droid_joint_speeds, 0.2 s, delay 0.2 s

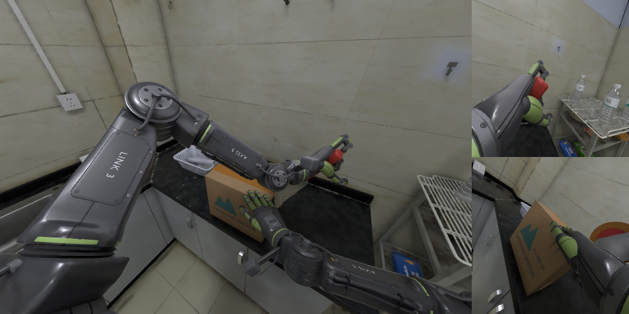R joints 63 23 -90 119 5 -59 70, 424 94 967, 35 31 -89, 66 59 46, 29, tips 55 104 74, 26 142 100, 4 153 102, -18 145 98, -40 122 86. L joints 118 17 -129 106 -29 -40 -161, 528 -125 1187, 17 -90 -39, -87 5 -50, 23, tips -3 -24 122, 35 -84 73, 6 -40 66, -10 -34 64, -20 -34 64. Torso joints 467. Base. Head 23 34. Camera 103 29 1455, 77 33 -55, 39 -92 0

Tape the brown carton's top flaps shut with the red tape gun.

[0.00, 0.01, 0.00, 0.00, 0.00, 0.00, 0.00, 0.86, 0.000, 0.000, 0.000, 0.000, 0.000, 0.000, 0.000, 0.000, 0.000, 0.000, 0.000, 0.000, 0.000, 0.000, 0.000, 0.05, -0.17, -0.01, -0.08, 0.15, 0.00, -0.05, 0.92, 0.000, 0.000, 0.000, 0.000, 0.000, 0.000, 0.000, 0.000, 0.000, 0.000, 0.000, 0.000, 0.000, 0.000, 0.000, 0.000, 0.000, 0.000, 0.00, 0.00, 0.00]
